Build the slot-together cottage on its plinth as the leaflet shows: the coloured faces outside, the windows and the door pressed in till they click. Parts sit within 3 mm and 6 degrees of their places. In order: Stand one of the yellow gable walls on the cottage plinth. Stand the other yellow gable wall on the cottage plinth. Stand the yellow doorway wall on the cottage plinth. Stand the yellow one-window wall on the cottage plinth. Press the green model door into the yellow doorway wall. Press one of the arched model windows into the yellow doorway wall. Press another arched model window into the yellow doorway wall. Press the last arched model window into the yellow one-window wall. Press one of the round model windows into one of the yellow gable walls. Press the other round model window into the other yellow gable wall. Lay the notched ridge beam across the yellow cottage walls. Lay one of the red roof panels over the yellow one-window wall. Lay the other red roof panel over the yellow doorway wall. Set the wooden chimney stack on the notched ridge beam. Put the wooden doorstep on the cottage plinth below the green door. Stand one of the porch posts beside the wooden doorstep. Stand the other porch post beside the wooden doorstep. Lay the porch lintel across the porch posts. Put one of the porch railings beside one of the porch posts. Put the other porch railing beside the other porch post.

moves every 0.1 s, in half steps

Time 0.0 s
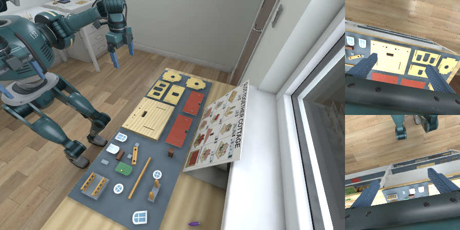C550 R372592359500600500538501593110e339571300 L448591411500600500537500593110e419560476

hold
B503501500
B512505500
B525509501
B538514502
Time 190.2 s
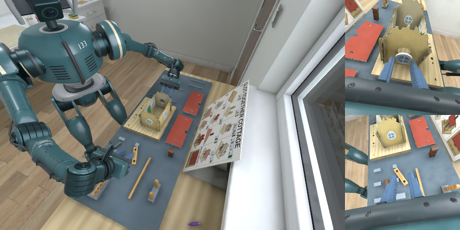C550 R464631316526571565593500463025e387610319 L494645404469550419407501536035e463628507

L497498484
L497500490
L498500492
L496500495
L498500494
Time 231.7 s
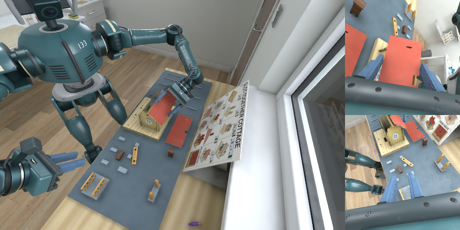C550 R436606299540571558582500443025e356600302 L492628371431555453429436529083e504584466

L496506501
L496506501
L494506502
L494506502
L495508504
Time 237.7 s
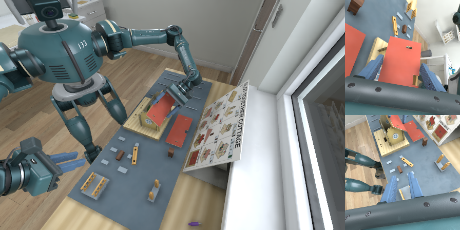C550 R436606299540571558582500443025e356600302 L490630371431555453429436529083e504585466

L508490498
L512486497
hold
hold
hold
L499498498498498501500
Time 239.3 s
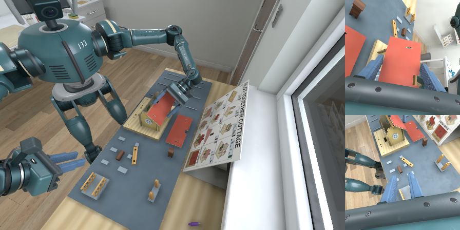C550 R436606299540571558582500443025e356600302 L490629370432553449428436528083e503585468

L500500500
hold
hold
hold
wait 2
L502500499
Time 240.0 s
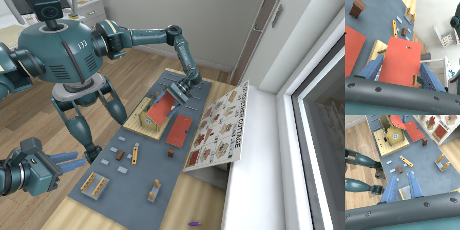C550 R436606299540571558582500443025e356600302 L490629370433553449428436528083e503585468

L502500501
L502500501
L502500501
L502500501
hold
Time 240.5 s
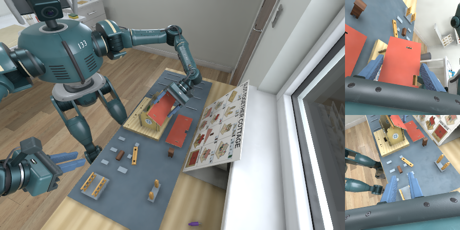C550 R436606299540571558582500443025e356600302 L491629371432553449428436528083e503585468

hold
hold
L498500501
hold
L498500501
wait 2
L499500498
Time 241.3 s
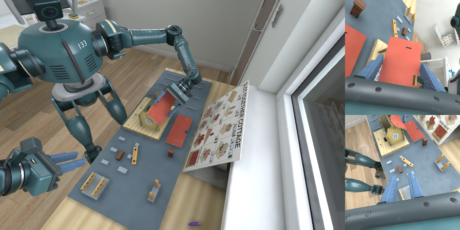C550 R436606299540571558582500443025e356600302 L491629371433553449428436528083e503585468

hold
L499500498
hold
hold
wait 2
L498502501
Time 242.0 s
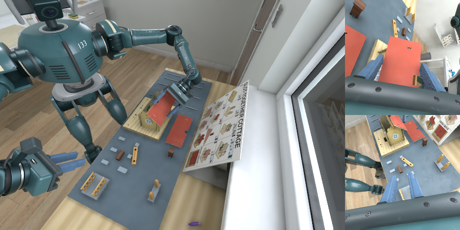C550 R436606299540571558582500443025e356600302 L491629370432553449428436528083e503585468

hold
L498504501
L496504501
L494506502
L496506501
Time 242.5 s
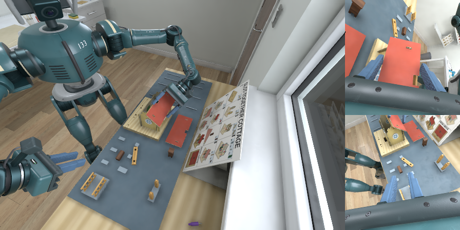C550 R436606299540571558582500443025e356600302 L490630371432553449428436528083e503585468

L496506501
L495506504
L500500500
hold
hold
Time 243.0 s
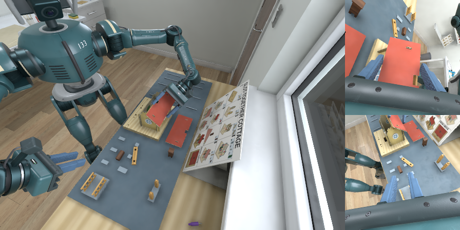C550 R436606299540571558582500443025e356600302 L490630371433553449428436528083e503586468

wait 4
L498502501
L499504502
L499504504
L497504505
L497504505
L497504505502500501500
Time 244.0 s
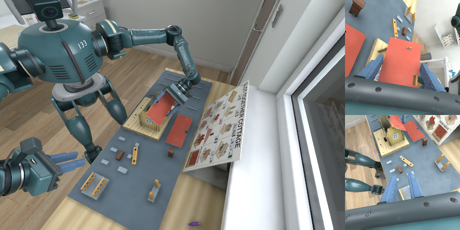C550 R436606299540571558582500443025e356600302 L490630371433553449428436528083e503586469

L497504505
L497506505
hold
L499506502500502500500
L498504501
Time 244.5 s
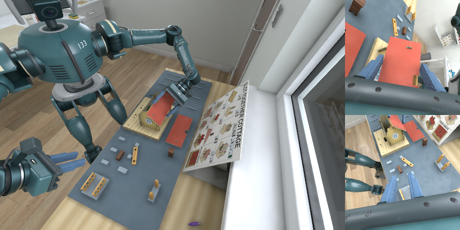C550 R436606299540571558582500443025e356600302 L490630372433553448428436528083e503586469

L498502499
L497502497
L495504497
hold
hold
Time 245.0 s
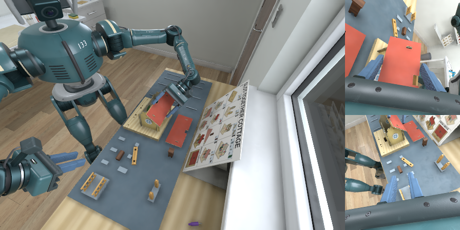C550 R436606299540571558582500443025e356600302 L490630371433553448428436528083e503586469

hold
L500500500500500500500
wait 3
L500500500500500500514
L500500500500500500508
hold
hold
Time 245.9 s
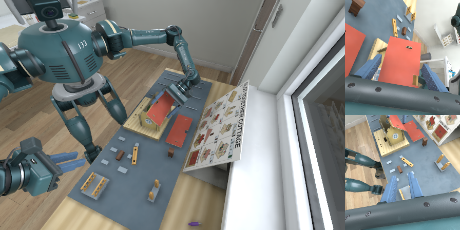C550 R436606299540571558582500443025e356600302 L490630371433553448428436528091e503586469

hold
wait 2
L506496505
L513492511504502499500
L522486512511504495500
L529484506518508489507
